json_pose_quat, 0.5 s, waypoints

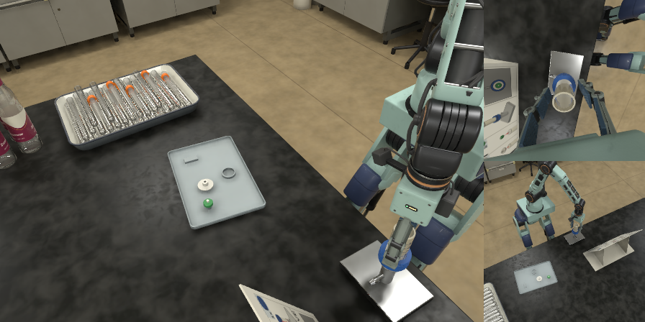R 372 198 146, 0 0 -100, -94 -35 0, 67. Base. Camera 812 403 763, -35 -63 -69, -85 53 -5
{"arm": {"position": [0.372, 0.198, 0.146], "rotation": [0.002, -0.822, 0.570, 0.000], "gripper": 0.067}, "base": [0.000, 0.000, 0.000]}

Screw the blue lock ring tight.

{"arm": {"position": [0.373, 0.199, 0.123], "rotation": [0.002, -0.829, 0.559, 0.000]}}
